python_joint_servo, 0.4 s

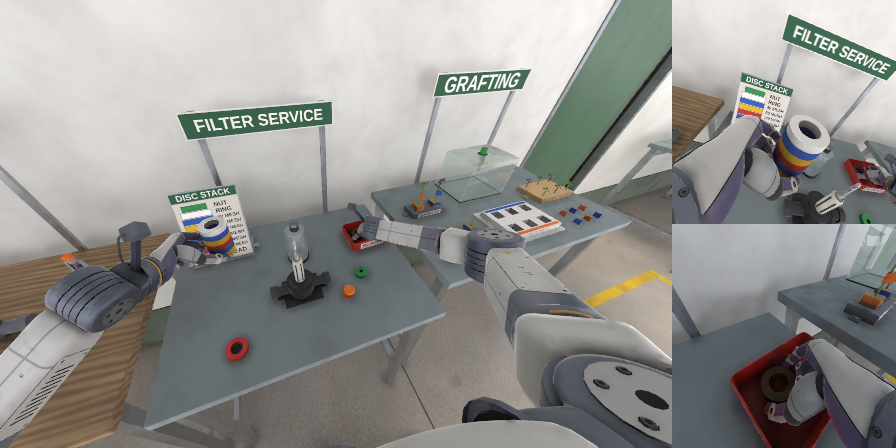R joints 61 41 -85 66 26 -47 123, 730 -347 18, 43 27 -86, 53 -85 0, 39, tips 17 9 124, 16 83 126, 6 44 63, -10 41 57, -22 41 51. L joints 34 45 -34 125 35 -59 95, 559 107 265, 27 -77 -57, -94 -33 0, 29, tips 14 -15 124, 16 -78 126, 5 -40 64, -10 -42 57, -22 -41 51. Torso joints 728. Base. Camera 129 -28 649, 71 -26 -65, -34 -94 0
right.servo_j([1.071, 0.713, -1.487, 1.144, 0.449, -0.825, 2.149])
right.gripper.move(0.039)
right.move_thumb(0.017, 0.009, 0.124)
right.move_index(0.016, 0.083, 0.126)
right.move_middle(0.006, 0.044, 0.063)
right.move_ring(-0.010, 0.041, 0.057)
right.move_little(-0.022, 0.041, 0.051)
left.servo_j([0.587, 0.785, -0.598, 2.182, 0.611, -1.034, 1.659])
left.gripper.move(0.029)
left.move_thumb(0.014, -0.015, 0.124)
left.move_index(0.016, -0.078, 0.126)
left.move_middle(0.005, -0.040, 0.064)
left.move_ring(-0.010, -0.042, 0.057)
left.move_little(-0.022, -0.041, 0.051)
torso.move(0.728)
base.move(0.000, 0.000, 0.000)

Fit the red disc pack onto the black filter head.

right.servo_j([1.077, 0.722, -1.485, 1.164, 0.456, -0.840, 2.143])
right.gripper.move(0.053)
right.move_thumb(0.014, 0.003, 0.124)
right.move_index(0.015, 0.095, 0.125)
right.move_middle(0.006, 0.044, 0.074)
right.move_ring(-0.010, 0.041, 0.066)
right.move_little(-0.021, 0.039, 0.060)
left.servo_j([0.588, 0.786, -0.598, 2.183, 0.611, -1.034, 1.660])
left.gripper.move(0.014)
left.move_thumb(0.016, -0.038, 0.119)
left.move_index(0.018, -0.053, 0.120)
left.move_ring(-0.010, -0.042, 0.056)
left.move_little(-0.022, -0.042, 0.051)
